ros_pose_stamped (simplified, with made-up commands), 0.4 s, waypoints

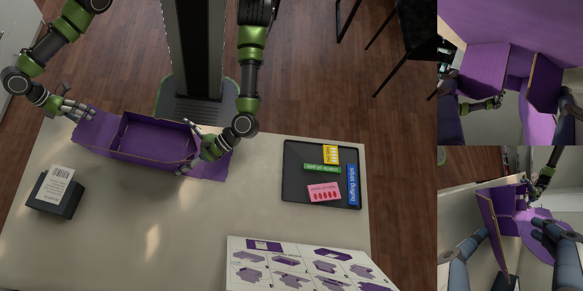R 439 -263 81, 18 93 -31, 6 31 95, 71, tips 0 -45 146, 12 43 147, -12 43 146. L 483 44 49, -11 -87 -48, 99 -5 -14, 126, tips 0 88 139, 12 -84 141, -12 -89 139. Base. Camera 879 194 1034, -39 -3 -92, -12 99 2
right_pose: {position: {x: 0.4390, y: -0.2631, z: 0.0808}, orientation: {x: 0.077, y: 0.806, z: 0.584, w: 0.055}}
right_gripper: {position: 0.0709}
right_thumb: {thumb_x: 0.0000, thumb_y: -0.0453, thumb_z: 0.1456}
right_index: {index_x: 0.0115, index_y: 0.0427, index_z: 0.1468}
right_middle: {middle_x: -0.0115, middle_y: 0.0426, middle_z: 0.1465}
left_pose: {position: {x: 0.4827, y: 0.0441, z: 0.0490}, orientation: {x: 0.597, y: 0.620, z: -0.408, w: 0.304}}
left_gripper: {position: 0.1261}
left_thumb: {thumb_x: 0.0000, thumb_y: 0.0882, thumb_z: 0.1385}
left_index: {index_x: 0.0115, index_y: -0.0841, index_z: 0.1414}
left_middle: {middle_x: -0.0115, middle_y: -0.0894, middle_z: 0.1391}
base: {forward: 0.0000, left: 0.0000, turn_left: 0.000}

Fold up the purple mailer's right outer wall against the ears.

right_pose: {position: {x: 0.4392, y: -0.2602, z: 0.0872}, orientation: {x: 0.072, y: 0.802, z: 0.591, w: 0.051}}
right_gripper: {position: 0.0692}
right_thumb: {thumb_x: 0.0000, thumb_y: -0.0428, thumb_z: 0.1456}
right_index: {index_x: 0.0115, index_y: 0.0432, index_z: 0.1462}
right_middle: {middle_x: -0.0115, middle_y: 0.0430, middle_z: 0.1463}
left_pose: {position: {x: 0.4821, y: 0.0426, z: 0.0454}, orientation: {x: 0.598, y: 0.619, z: -0.405, w: 0.308}}
left_thumb: {thumb_x: -0.0010, thumb_y: 0.0754, thumb_z: 0.1453}
left_index: {index_x: 0.0115, index_y: -0.0696, index_z: 0.1476}
left_middle: {middle_x: -0.0105, middle_y: -0.0747, middle_z: 0.1464}
